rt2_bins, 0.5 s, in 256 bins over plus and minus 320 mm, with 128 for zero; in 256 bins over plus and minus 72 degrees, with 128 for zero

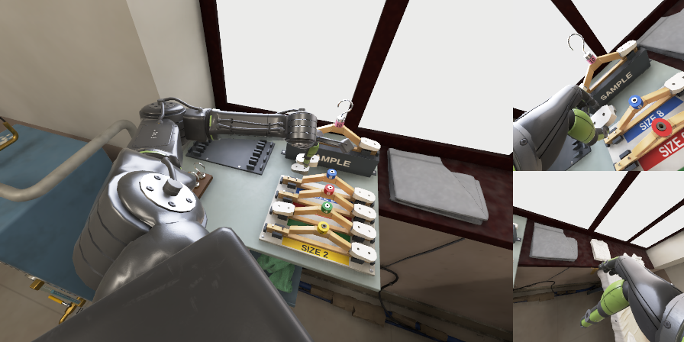R 578 -113 399, 0 0 -100, 100 0 0, 96, tips 15 -12 123, 21 106 124, 4 106 125, -13 107 122, -28 104 102. L 494 374 148, 7 4 -100, -88 -46 -8, 20, tips 15 -22 124, 15 -68 125, 6 -45 63, -10 -43 56, -22 -42 51. Base. Head 54 48. Camera 70 66 640, 39 54 -74, 81 -59 0

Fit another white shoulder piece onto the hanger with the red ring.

0 128 128 128 128 128 128 0 128 128 128 128 128 128 128 128 128 128 128 128 128 128 128 102 125 103 128 128 131 243 128 128 128 128 128 128 128 128 128 128 128 128 128 128 128 128 128 128 128 128
